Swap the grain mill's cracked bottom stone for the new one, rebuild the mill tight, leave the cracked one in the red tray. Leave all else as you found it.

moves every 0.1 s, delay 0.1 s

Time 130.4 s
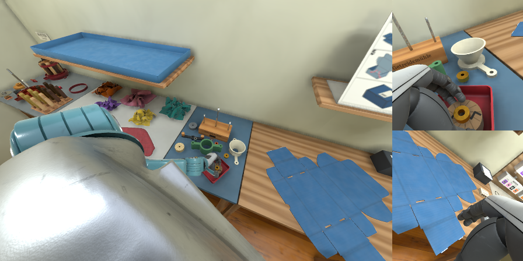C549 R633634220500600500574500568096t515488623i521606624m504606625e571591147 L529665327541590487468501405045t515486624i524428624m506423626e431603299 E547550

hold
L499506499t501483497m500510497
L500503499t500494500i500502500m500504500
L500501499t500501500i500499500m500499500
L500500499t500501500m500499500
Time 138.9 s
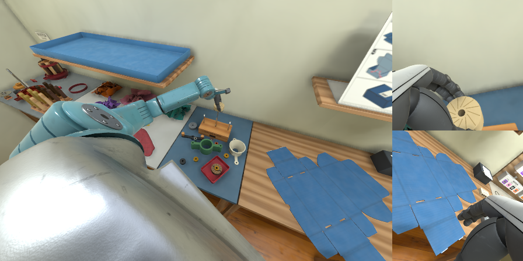C549 R633634220500600500574500568096t515488623i521606624m504606625e571591146 L533615395539592498494500400048t515486624i524423625m506424625e447580338 E547550

L499532500
L500536500
L500540500
L500540499e506510492
L500540500e507510492
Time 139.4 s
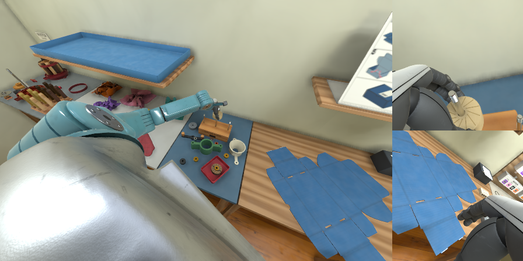C549 R633634220500600500574500568096t515488623i521606624m504606625e571591146 L533635395539592498494500400048t515486624i524423625m506424625e450586334 E547550

L499539500e509510492
L500534499
L500527500
L500520500
L500513500
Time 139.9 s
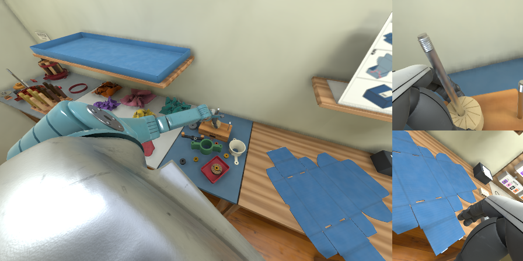C549 R633634220500600500574500568096t515488623i521606624m504606625e571591146 L533651395539592498494500400048t515486624i524423625m506424625e454590330 E547550

L500506500
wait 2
Lt501489499i499506500m500506499
Lt499500500i500501500m500501500
Lt500501500i500499500m500499500
L500499500t500501500i500498500m500498500
L500490500t500501500i500498500m500498500
